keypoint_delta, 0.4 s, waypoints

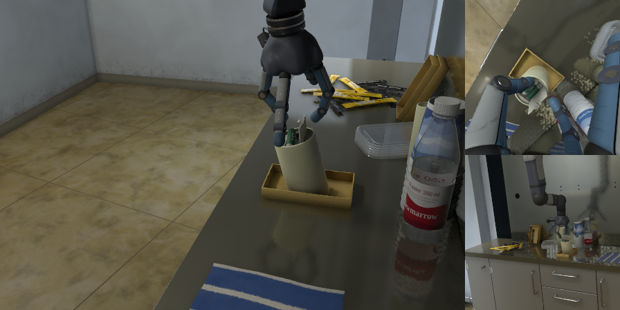R 112 310 768, 19 98 6, 91 -15 -39, 40, tips 0 -29 146, 114 0 130, 0 27 146, -114 0 129. Base. Camera 453, -1 45 89, 100 2 0

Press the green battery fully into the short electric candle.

R517512497484498505488505492t500500500i500500500m500501500r500500500 B500500500
